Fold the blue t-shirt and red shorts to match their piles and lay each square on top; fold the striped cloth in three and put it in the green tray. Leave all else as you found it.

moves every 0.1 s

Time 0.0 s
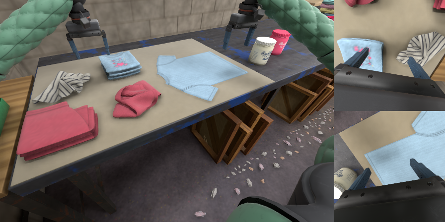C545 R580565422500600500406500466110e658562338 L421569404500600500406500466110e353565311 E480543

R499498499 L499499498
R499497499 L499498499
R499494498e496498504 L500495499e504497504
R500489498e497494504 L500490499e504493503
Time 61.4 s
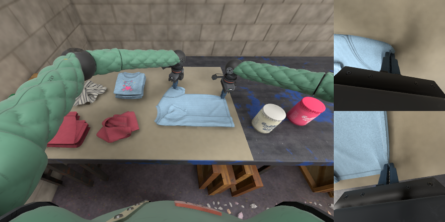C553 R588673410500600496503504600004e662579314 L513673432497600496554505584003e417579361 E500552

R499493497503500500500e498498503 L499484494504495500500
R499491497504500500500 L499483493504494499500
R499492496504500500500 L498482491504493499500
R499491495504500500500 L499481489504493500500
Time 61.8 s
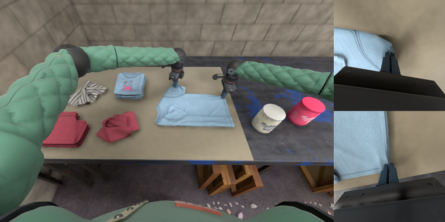C553 R588671409500600501503499600004e664578312 L513666429498600502546499589003e412575361 E500552

R499491494504500500500 L499479487504492500500e497491501
R500491493505500500500 L499479484505491500500e496490501
R499491493505500499500 L499479482505491500500e494490500
R498491492506500499500 L499479479505491500500
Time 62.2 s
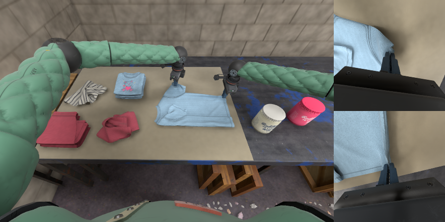C553 R588668406500600508502492600004e667576309 L514659423497600509535493593003e407570361 E500552

R498490491506500500500 L498478477506491500500
R499491489506500500500 L498481473506490500500
R499492489506500500500 L499482471506490500500
R500493488506500500500 L499484469506489500500
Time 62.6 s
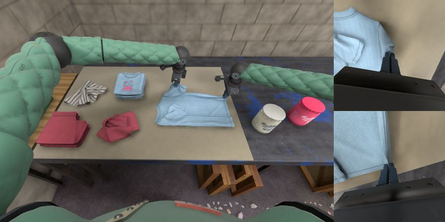C553 R588665403501599516502484599004e671575304 L513651414495598517522484596003e401565360 E500552

R499493487506500500500 L499486467506489500500e495495499
R499495486506500499500 L499489465507489499500e496497499
R499496486506500499500 L498491464507489500500e499497500
R498496487507500500500 L498496464506489500500
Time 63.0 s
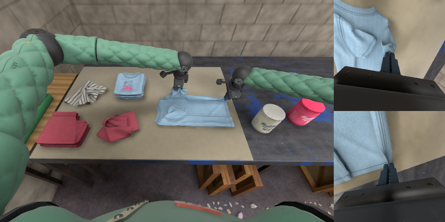C553 R588663398501597524502476597004e674574299 L513646400492596526507475597003e397562359 E500552

R499497486507500500500 L498499464506489500500
R499498487507500500500 L498502466506489500500
R499500487506500500500 L499504466507489500500
R499501488506500500500 L499507468507489500500
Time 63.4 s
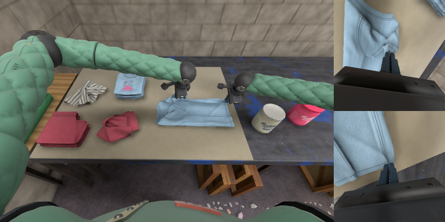C553 R588663393501594534502466594004e678575293 L513647387488594533492466594003e397564359 E500552

R499502488506500500500e503501494 L499510469507489500500e511513502
R499503489506500499500 L498513472506489500500e512513502
R499503490506500499500 L498514474506490500500e511517501
R499504491506500500500 L499514478505491500500e513518501
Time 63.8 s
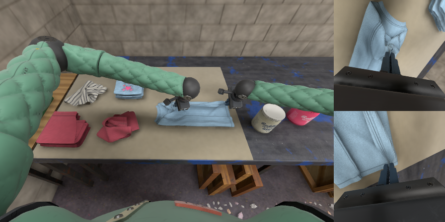C553 R588665389502591542502458591004e679575289 L512652375483590539478458588003e400569360 E500552

R498504492505500500500 L499516480505491500500
R498504493505500500500 L499516484506491500500
R499503494505500500500 L498516486505492500500
R499504494504500500500 L499516487505493500500
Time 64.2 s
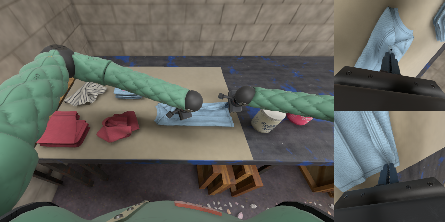C553 R588667386501588548502452588004e681576286 L512659369478587543468452581003e404576360 E500552

R499504495504500500500 L499515489505493500500
R499503497504500500500 L499513492504494500500
R499503497504500500500 L499511494503494500500
R499503498503500499500 L499510495503495500500
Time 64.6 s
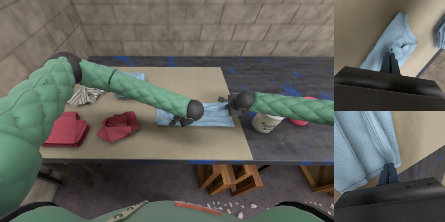C553 R588669385501585553502447585004e681578285 L512665365473585546460447575003e408583360 E500552

R499502498502500499500 L499509496503496500500
hold
R499499499501500500500
L499499499
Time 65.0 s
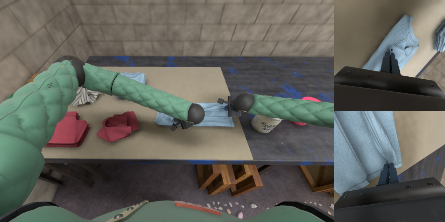C553 R588670385502584554502446584004e681579284 L512668365472584547458445572003e409585359 E500552

hold
R500499498
R499499495501500500500 L499498497501500500500
R499499492503500500500 L499499495503500501500
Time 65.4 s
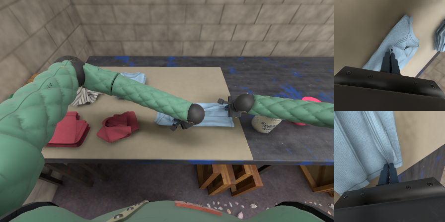C553 R588670385502584555502445584004e681579284 L512668364472583547458445572003e409585359 E500552

R498499491504500500500 L499499494504500502500
R498498491504500500512 L499499494503500502514e509499502
R498497496 L499498498
R499497500 L498497501
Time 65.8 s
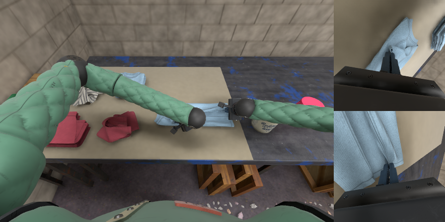C553 R587670382502581559502441581004e682579281 L512668363470581550459441570003e411585360 E500552

R499497502 L497497502
R499496502 L497497502
L498497501
hold
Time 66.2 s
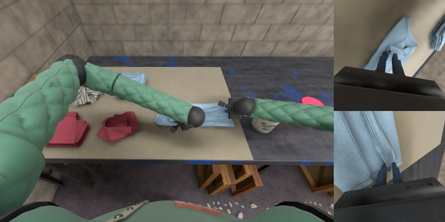C553 R587669383502581559502441581016e682579282 L511668364470581550459441570017e411584360 E500552

hold
hold
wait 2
R499493495 L501493495
R499486491 L503487490
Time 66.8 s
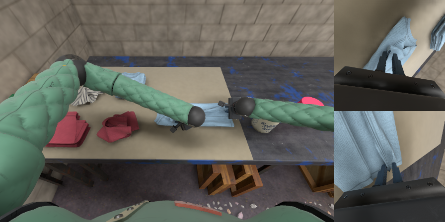C553 R587669382502581559502441581016e682579281 L512667363470581550459441570017e411584360 E500552

R499481487 L505481487
R499479485 L506480486
R499481486499498499500e504490495 L507481489499502500500
R498484488498495498503 L508484493497504501500
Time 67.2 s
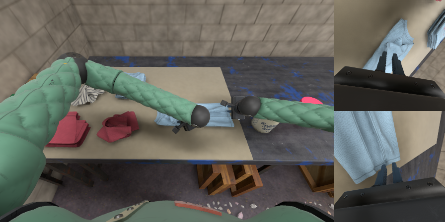C553 R587662377501581558501442581016e684575278 L514660359470581550460442571017e413582361 E500552

R498487489496492497500 L509486497495508501500
R498489489493489496500 L510487499492512501503e502484504
R499490489492487495500 L509487500491515501500
R500490489492486494500 L510487500490516501505
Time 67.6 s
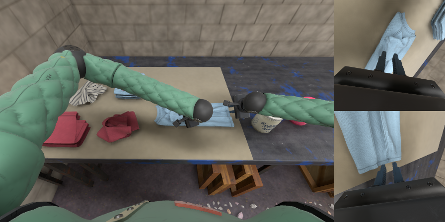C553 R587657373498586552486449585019e686571275 L518655358476585546473448581020e413576362 E500552

R500490489492485494500 L511488500490516501500
R499490490492485494503 L512488502490516501500
R499491490491485494500 L512489503489517501500
R499492491491485494500 L512490505489517502503
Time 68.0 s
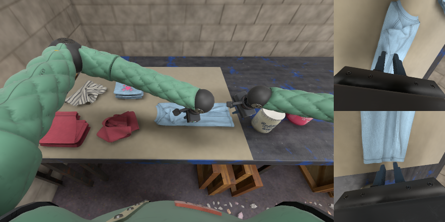C553 R587654370496591542466459585022e687568275 L523651359484591539491459591022e412570363 E500552

R499493492491485494500e498493509 L511492506490516502500
R500494493492485494503e497494510 L512492507490516501500
R500495494492486494500e497496511 L511492509490516501500
R500496494492487495500e496499511 L511494510491515501500
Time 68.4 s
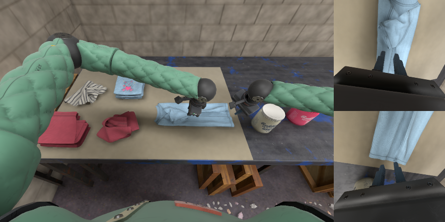C553 R588652367496596529444474579025e686565277 L528648363490596527517475595025e412567363 E500552

R500496496493488495500e496498512 L510495511492513501500
R500496497494489495500 L509496512492512501503
R500497497494490496500 L508497511493511501500
R500497498495491497503 L507498511494510500504
